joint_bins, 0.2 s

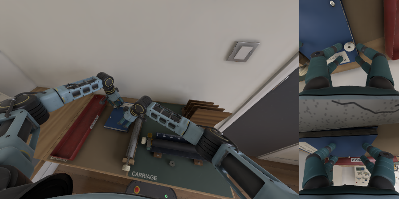R joints 51 -5 -71 71 57 -61 -109, 437 219 45, 6 59 -81, -99 11 0, 60, tips 19 -38 131, 19 38 131, -19 38 131, -19 -38 131. L joints 72 52 -85 80 80 -75 -84, 545 309 39, 8 -3 -100, 39 92 0, 31, tips 18 24 131, 19 -23 131, -19 -23 131, -19 23 131. Torso joints 687. Base. Camera 130 14 586, 67 11 -74, 16 -99 0

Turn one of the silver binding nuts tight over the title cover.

128 128 128 129 128 128 128 151 128 128 128 128 128 128 128 128 128 128 128 128 131 128 125 129 123 125 219 71 128 128 128 128 128 128 128 128 128 128 128 128 127 128 128 128
